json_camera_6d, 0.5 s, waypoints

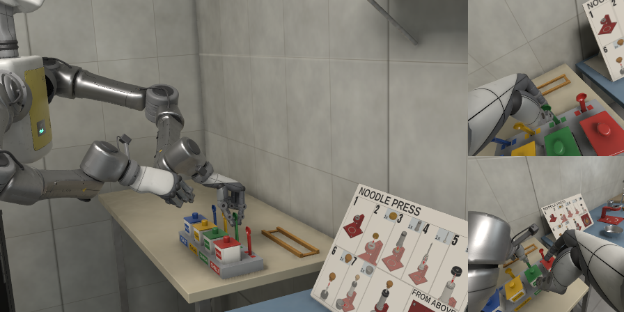R -138 107 1491, 34 52 78, 90 4 -43, 24, tips 14 23 134, 16 79 135, 7 47 80, -11 43 71. L 4 176 1600, 17 98 7, -88 18 -44, 0, tips 17 -42 134, 18 -59 135, 7 -49 68, -11 -47 60. Base. Camera 612, -6 -98 -21
{"right": {"position": [-0.138, 0.107, 1.491], "rotation": [0.258, -0.850, 0.459, 0.903, 0.043, -0.428], "gripper": 0.024, "thumb": [0.014, 0.023, 0.134], "index": [0.016, 0.079, 0.135], "middle": [0.007, 0.047, 0.080], "ring": [-0.011, 0.043, 0.071]}, "left": {"position": [0.004, 0.176, 1.600], "rotation": [0.443, -0.011, -0.896, -0.880, 0.184, -0.438], "gripper": 0.000, "thumb": [0.017, -0.042, 0.134], "index": [0.018, -0.059, 0.135], "middle": [0.007, -0.049, 0.068], "ring": [-0.011, -0.047, 0.060]}, "base": [0.000, 0.000, 0.000]}

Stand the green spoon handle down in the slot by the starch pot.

{"right": {"position": [-0.137, 0.106, 1.491], "rotation": [0.261, -0.850, 0.457, 0.901, 0.045, -0.431], "gripper": 0.024, "thumb": [0.014, 0.023, 0.134], "index": [0.016, 0.078, 0.135], "middle": [0.007, 0.048, 0.079], "ring": [-0.011, 0.043, 0.071]}, "left": {"position": [0.007, 0.188, 1.602], "rotation": [0.429, -0.007, -0.903, -0.879, 0.230, -0.419], "gripper": 0.000, "thumb": [0.018, -0.052, 0.130], "index": [0.019, -0.047, 0.130], "middle": [0.007, -0.048, 0.068], "ring": [-0.011, -0.047, 0.060]}, "base": [0.000, 0.000, 0.000]}
